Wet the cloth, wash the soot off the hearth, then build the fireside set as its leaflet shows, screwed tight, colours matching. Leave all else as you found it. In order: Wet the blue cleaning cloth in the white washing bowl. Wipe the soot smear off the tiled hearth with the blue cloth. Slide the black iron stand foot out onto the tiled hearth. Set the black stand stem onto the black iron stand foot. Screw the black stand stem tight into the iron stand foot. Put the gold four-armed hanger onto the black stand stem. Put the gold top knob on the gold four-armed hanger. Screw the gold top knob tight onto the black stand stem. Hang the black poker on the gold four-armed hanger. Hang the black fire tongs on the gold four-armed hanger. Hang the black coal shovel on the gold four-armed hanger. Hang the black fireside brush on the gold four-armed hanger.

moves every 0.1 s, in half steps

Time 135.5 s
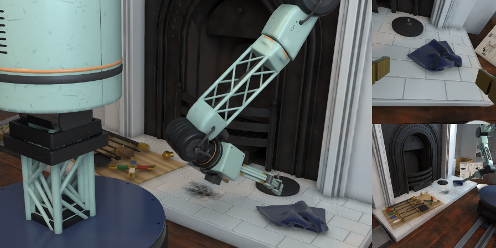C517 R553639559561559553572487432176e573499536

R500500500500500500492
R516498510499500501500
R537496526496502504477
R564494544493506507500
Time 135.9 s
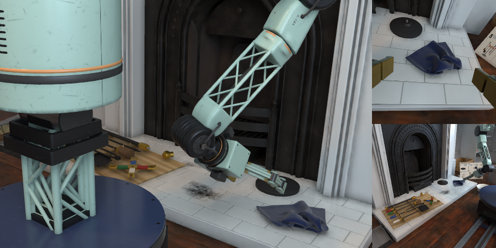C517 R558639562561560552571487431158e574495540

R586490555489510508473
R599488563489516511500
R600488567490520510486
R589488561491520508500
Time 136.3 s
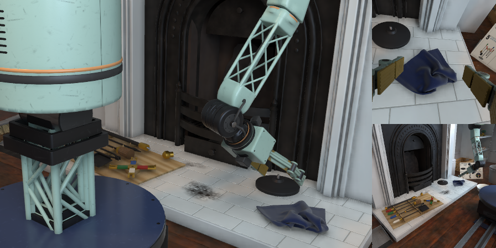C517 R579637576562566543565488425130e573477560

R571488548496520507500
R544492530496514504500
R517496511
R503498500497504500500
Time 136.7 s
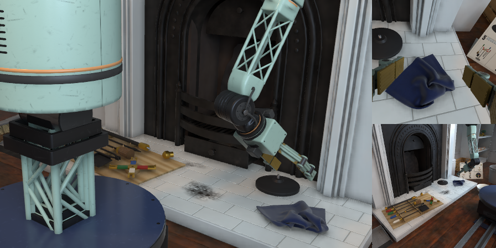C517 R587636581563568537559488420130e570468571

hold
hold
R500506500
R500520500e500518500
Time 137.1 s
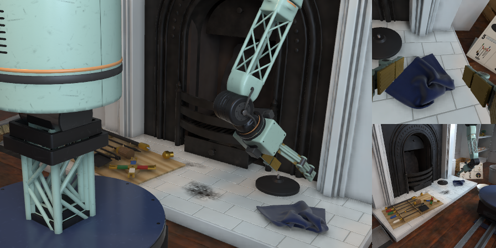C517 R587637581563568536559488420130e570468572

R500534500e500532500
R500540500e500538500
R500532500e501532501
R500520500
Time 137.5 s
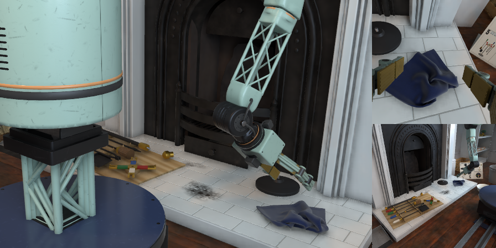C517 R587645581563568536559488420130e569476572

hold
hold
hold
hold
R501502501500500500497
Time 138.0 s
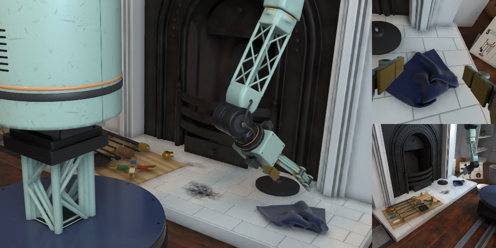C517 R587645581564568536559488420130e569477572

R504514504
R508528506500500500492
R514542509
R517552511500500500496
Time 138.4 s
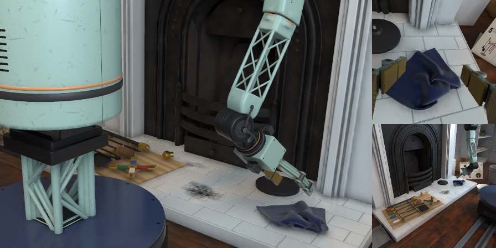C517 R589650583564568536559488420122e568481571

R517558514
R517558514499500501495
R517558511
R518554513499500501497
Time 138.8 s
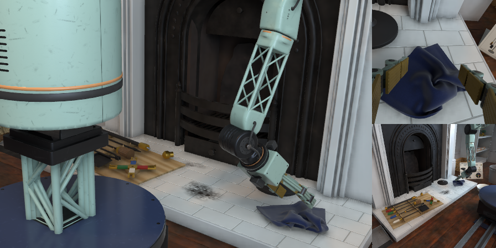C517 R593663586564568536559487420113e565492570

R514546511
R510534507
R503518503
R501504501
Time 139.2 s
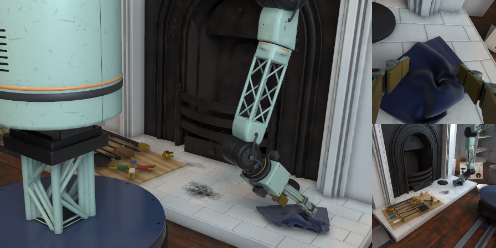C517 R595671587564568536559487420110e563498570

hold
hold
hold
R500504500
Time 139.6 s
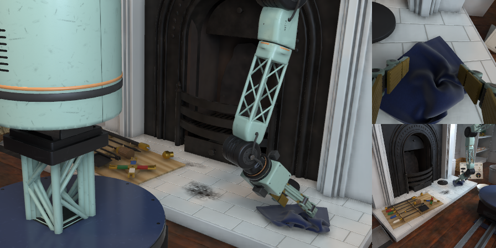C517 R595671587563568536559487420110e563498570

R500510500
R500512500
R499512499
R499512499
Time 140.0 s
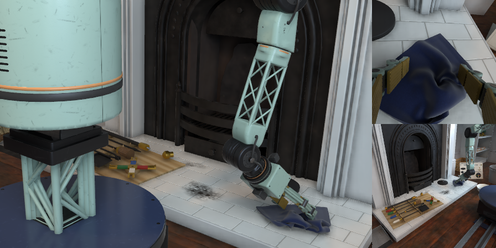C517 R595674587564568536559487420110e562500569

R499512499
R500512500
R500512500
R500500500
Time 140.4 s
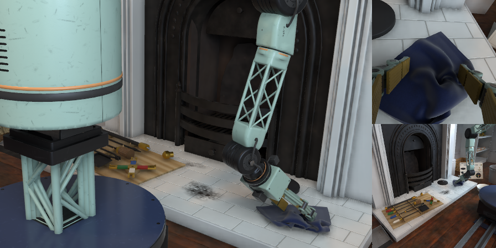C517 R595675588563568537559488420110e561501568

hold
hold
hold
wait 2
R500502500500500500490
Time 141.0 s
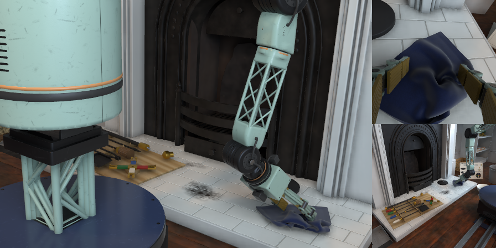C517 R595675588563568536559488420110e562501569

R500500500500500500490
R500500500500500500490
R500500500500500500490
R501502499500500500492
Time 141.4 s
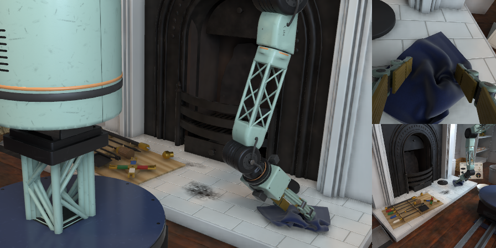C517 R595674587563568536559488420094e562501569

hold
R500502500
hold
R500502500500500500490
R500502500500500500490
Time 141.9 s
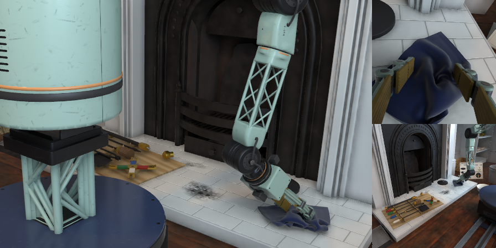C517 R595674587563568536559488420083e562501568

R500502500500500500490
hold
hold
hold
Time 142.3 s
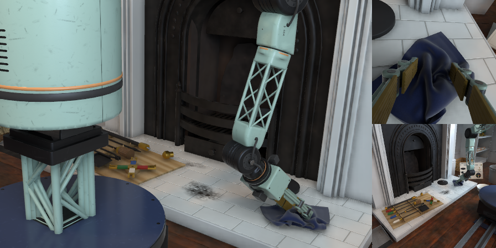C517 R595674587564568536559488420074e562501568

R500502500500500500490
R500502500500500500490
R500504500500500500490
hold
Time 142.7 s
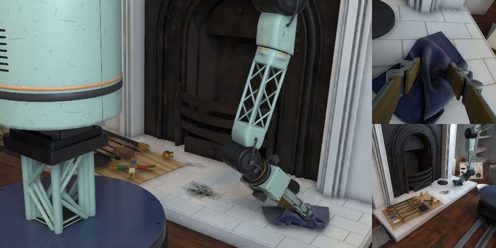C517 R595674587564568536559487420064e561501569

hold
hold
R499504501501500501490
R499504501501500501490
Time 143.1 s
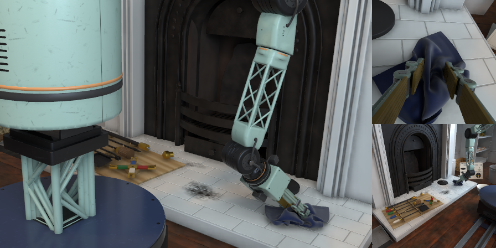C517 R595674587564568536559487420046e561501569

R500506500500500503490
R500508500500500503490
R500508500501500501490
R499510501
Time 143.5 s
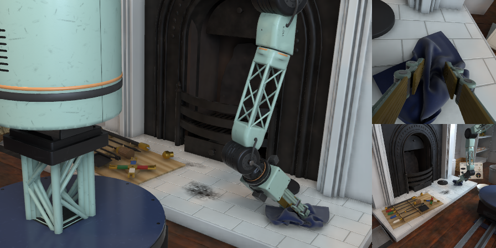C517 R595675587564568536559487420046e561501569

R499512501
hold
R500512500
R497512500501498504490
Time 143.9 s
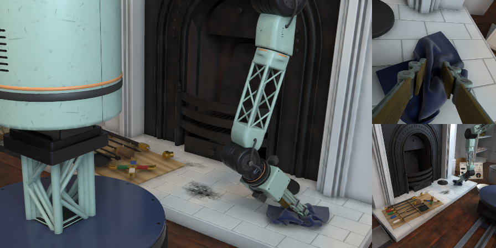C517 R596675587565567536558486420034e561502569

R497512500501498504490
R497512500501500504490
R497512500501500504490
R496512501501500504490
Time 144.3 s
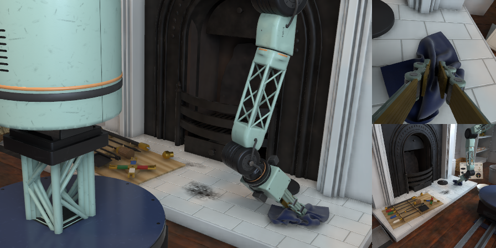C517 R596675587564567536559486420016e561502569

R496512501501500504491
R496512501501500504494
R497512500501500504494
R497512500501500504495
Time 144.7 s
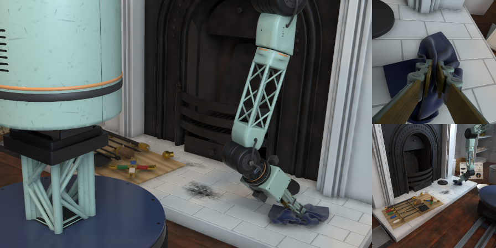C517 R596675587564568536559487420010e561502569

R497514500500500503495
R496510501500500503495
R496490501
R497464500
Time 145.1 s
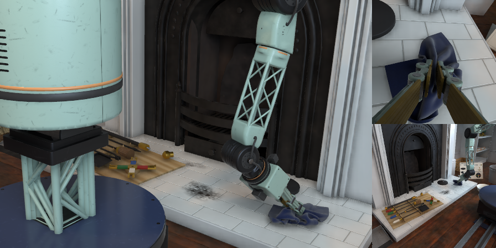C517 R595673587564568536559487420010e561500570

R500428500501498504500
R500402500500498503500
R499392499493492499500
R496394496486486494500
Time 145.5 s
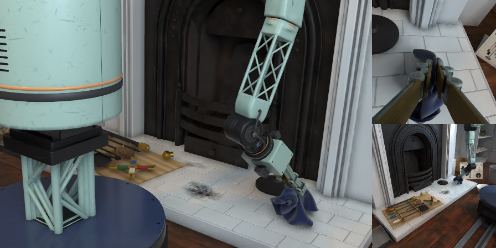C517 R594652587562570536562484423010e568482572

R493410493480480491500
R490432490476476487500
R490454487475472486500
R490466487472470486500
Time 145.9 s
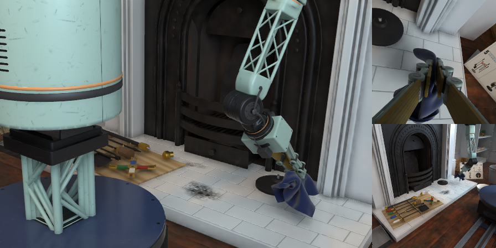C517 R592638584561571535573466440009e571467573

R489476489469470486500
R486482486468470484500
R486488486468468484500
R487494484466466486500
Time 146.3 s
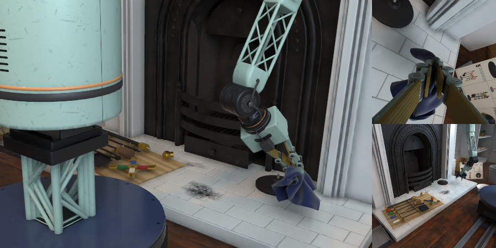C517 R589635581561572532579447470009e571462574

R489498486466466486500
R487498484466468486500
R486498486468468487500
R486498486468466487500
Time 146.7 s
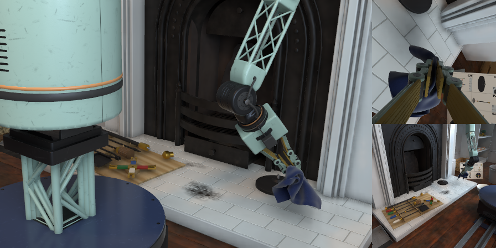C517 R586634578561574529576435504009e571462575

R486498486466466486500
R484498484468466487500
R486498483466466489500
R487498484466466489500
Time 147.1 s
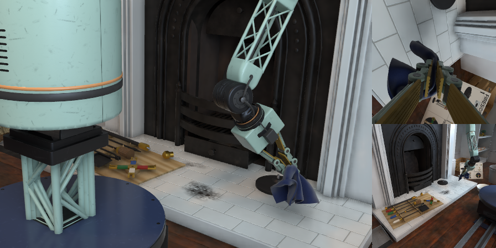C517 R583634575561575527564434539009e571462575

R487498487468466487500
R486498486468464487500
R486498486466464489500
R486498486466466489500
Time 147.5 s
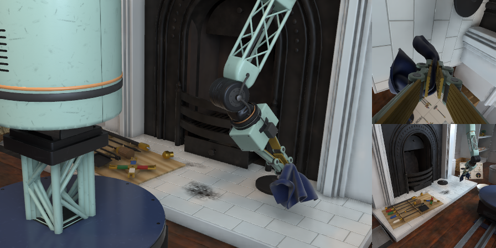C517 R580633572560576525543443569009e571461575

R487498484468466490500
R486498486468464490500
R486498486468464490500
R486498486468464490500
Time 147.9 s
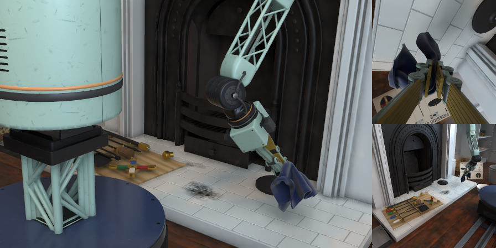C517 R577633568560577522518460590009e571461576

R486500483468464490500
R486500483468464490500
R486498486468464490500
R486496486468464490500
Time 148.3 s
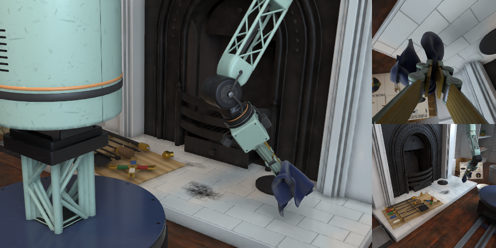C517 R574632565560578520489482598009e571462576

R486498486468464490500
R486498486469464491500
R486498486469464491500
R487498484467462493500
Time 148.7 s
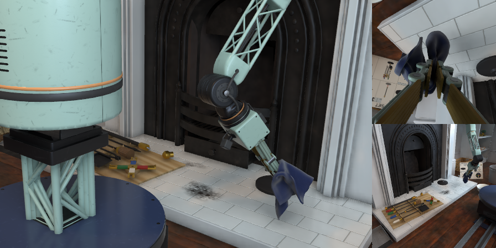C517 R571632562559578519462507592009e570463576

R487498484467462493500
R487498484469464491500
R486498486469464491500
R486498486467462493500
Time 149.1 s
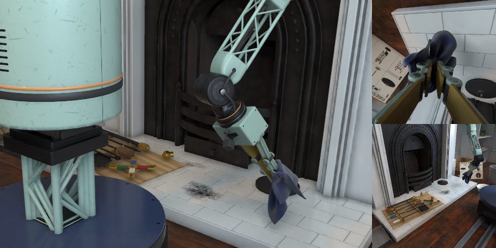C517 R568631558559579517439529574009e570463576

R486498486467462493500
R487498484469462494500
R487498484469462494500
R486498486469462494500
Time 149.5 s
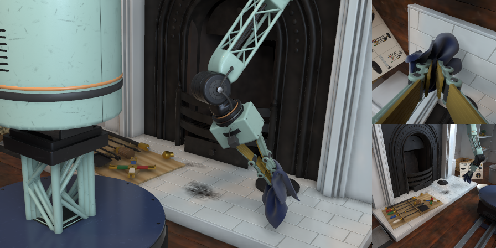C517 R565631555558580515424547544009e571463575

R486498486469462494500
R486498486469462494500
R486498486469462494500
R487498484469462494500
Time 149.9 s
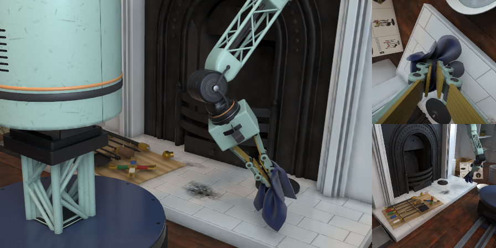C517 R562630552557581513418556509009e571464575

R487498484470462496500
R487498484469462497500
R484498484469462497500
R484498484469462497500
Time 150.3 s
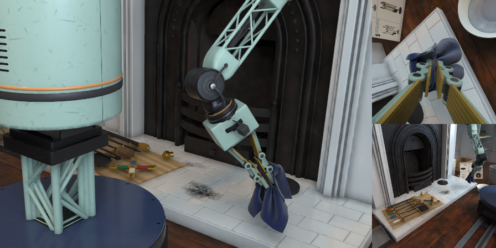C517 R559630548556582511422556472009e571464574

R486498486470462496500
R489500486470462496500
R486500486469460497500
R484498484470460498500
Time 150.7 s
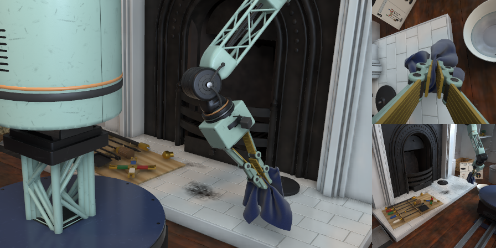C517 R556629545555583509437548439009e571465574

R486496486470462498500
R487498484470462498500
R487498484470460498500
R486498486470460498500
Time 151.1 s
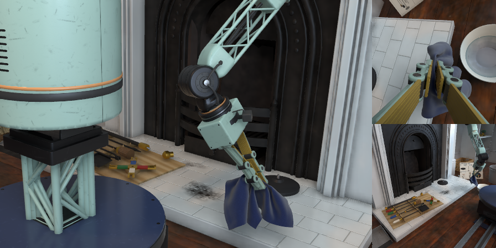C517 R553629542554584507460533415009e571465573

R486498486470460498500
R486498486470460498500
R486498486472460500500
R486498486472462500500
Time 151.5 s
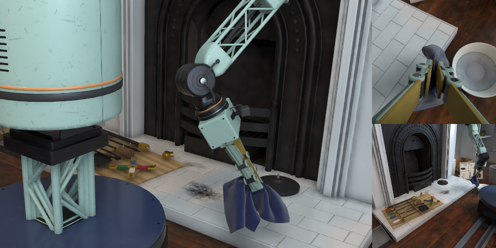C517 R550628539552585505488513402009e571466573

R490498487476468501500
R493500490480476500500
R494500494489486500500
hold
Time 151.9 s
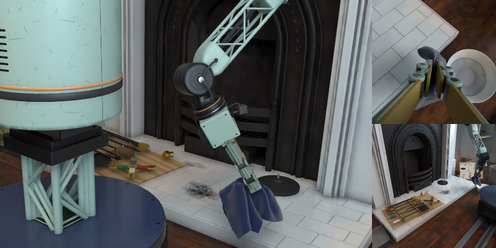C517 R548628537552586503503502400009e571467573

hold
R501500501499498501500
hold
hold
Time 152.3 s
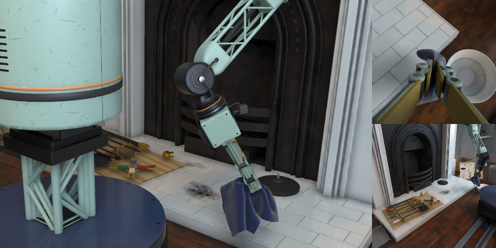C517 R548628537551586503503501400009e571466574

hold
hold
hold
hold
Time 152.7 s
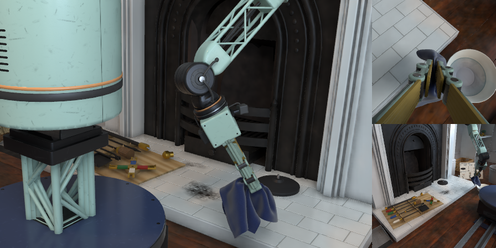C517 R548628537551586503503501400009e571466573

hold
hold
hold
hold
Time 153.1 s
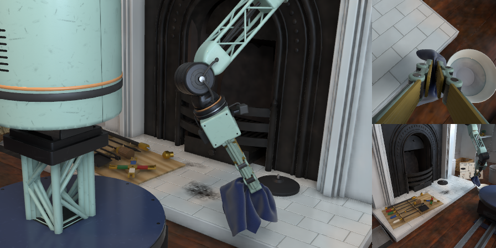C517 R548628537551586503503501400009e571466573

hold
hold
hold
hold
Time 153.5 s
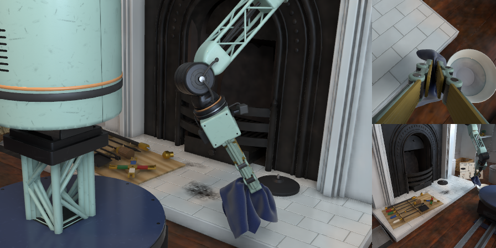C517 R548628537551586503503501400009e571466573

hold
hold
hold
hold
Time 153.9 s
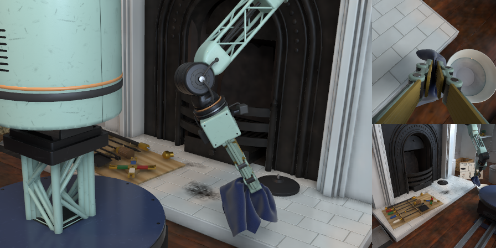C517 R548628537551586503503501400009e571466573

hold
hold
hold
hold
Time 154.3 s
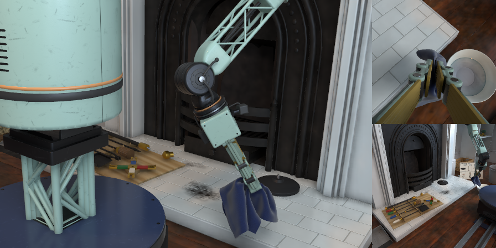C517 R548628537551586503503501400009e571466573

hold
hold
hold
hold
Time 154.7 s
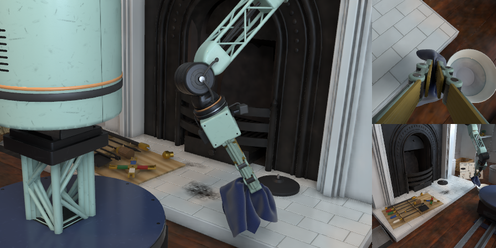C517 R548628537551586503503501400009e571466573

hold
hold
hold
hold
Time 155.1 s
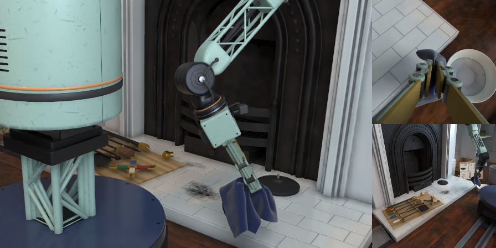C517 R548628537551586503503501400009e571466573

hold
hold
hold
hold
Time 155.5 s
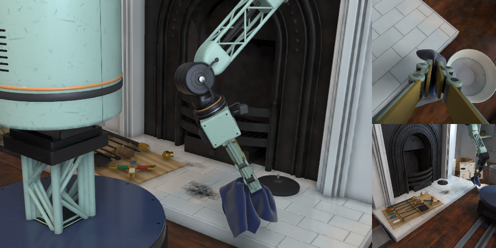C517 R548628537551586503503501400009e571466573

hold
hold
hold
hold
